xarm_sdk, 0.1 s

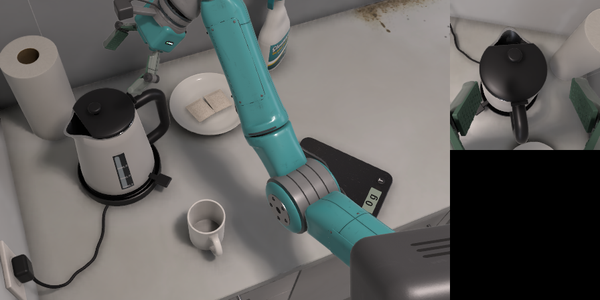R 1037 189 305, 14 69 -70, 98 -3 17, 91. Camera 423 357 988, 46 -29 -84, -51 -86 2
arm.set_servo_cartesian([1037.0, 188.8, 304.8, 166.1, -43.5, 98.1])
arm.set_gripper_position(808)

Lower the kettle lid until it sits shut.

arm.set_servo_cartesian([1039.0, 172.9, 315.5, 164.7, -44.3, 99.1])
arm.set_gripper_position(850)
